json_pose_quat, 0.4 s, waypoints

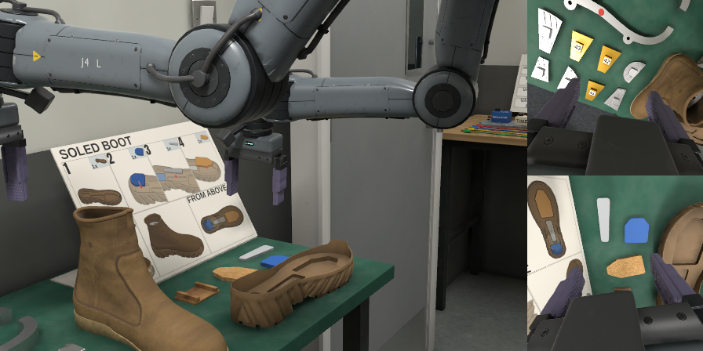R 454 -333 150, 8 -7 -99, -99 13 -9, 94. L 612 192 262, 0 0 -100, 0 -100 0, 94. Base. Camera -3 812 473, 35 -91 -23, -94 -35 -2
{"right": {"position": [0.454, -0.333, 0.150], "rotation": [0.005, -0.656, 0.753, -0.052], "gripper": 0.094}, "left": {"position": [0.612, 0.192, 0.262], "rotation": [0.000, 1.000, 0.000, 0.000], "gripper": 0.094}, "base": [0.000, 0.000, 0.000]}

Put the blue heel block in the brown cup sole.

{"right": {"position": [0.414, -0.342, 0.117], "rotation": [0.000, -0.600, 0.800, 0.000]}}
